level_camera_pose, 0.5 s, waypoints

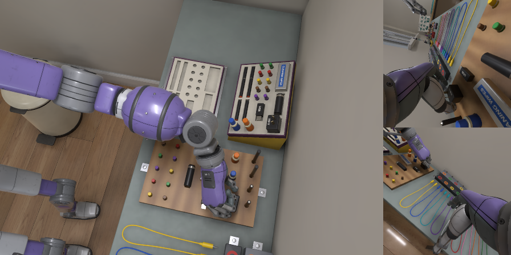R -215 785 -58, -10 99 0, 99 10 -7, 96, tips 15 -12 123, 21 106 124, 4 106 125, -13 107 122. L 84 877 156, 59 79 -17, 28 0 96, 32, tips 15 -14 125, 15 -79 125, 6 -44 75, -10 -40 66. Base. Camera 914, -1 93 37, 100 2 0
R446696235490599500599510493096t500500500i500500500m500500500r500500500 L521719289559579483528500596032t500500500i500500500m500500500r500500500 B500500500

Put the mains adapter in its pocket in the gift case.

L521723289559579483528500596028t500495500i500505500m500501499
